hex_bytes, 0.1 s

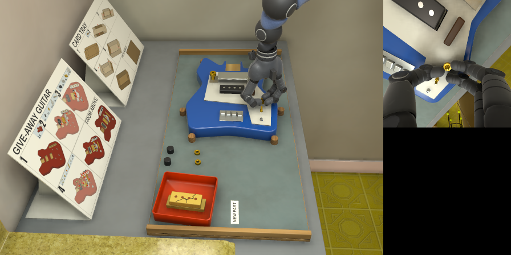R 194 850 1052, 1 100 0, 91 0 41, 6, tips 0 -17 158, 15 16 161, -15 8 158. Base. Camera 911, -3 67 74, 100 5 0

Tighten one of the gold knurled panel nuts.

80A7F1803802807A40FFF800800800800800800800800800800800800
